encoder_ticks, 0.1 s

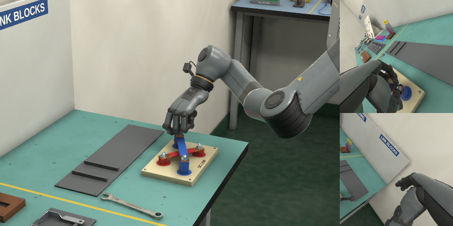R joints 74 72 -29 109 -102 102 -132, 495 -157 453, 0 0 -100, 100 0 0, 96, tips 17 -13 122, 29 106 124, 6 107 125, -18 107 121. L joints 41 29 -65 103 17 -111 120, 532 80 56, 1 -1 -100, -61 -79 0, 5, tips 17 -31 107, 25 -61 109, 6 -44 74, -13 -40 66. Torso joints 724. Camera 445 1500 719, 8 -92 -39, -100 -9 2
2891,2864,1724,3290,884,3209,546,96,17,-13,122,29,106,124,6,107,125,-18,107,121,2515,2377,1311,3216,2243,787,3408,5,17,-31,107,25,-61,109,6,-44,74,-13,-40,66,724

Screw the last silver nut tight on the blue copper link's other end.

2890,2864,1724,3290,884,3208,546,96,17,-13,122,29,106,124,6,107,125,-18,107,121,2515,2375,1313,3213,2243,785,3411,5,17,-32,107,25,-61,109,6,-44,75,-13,-40,67,724
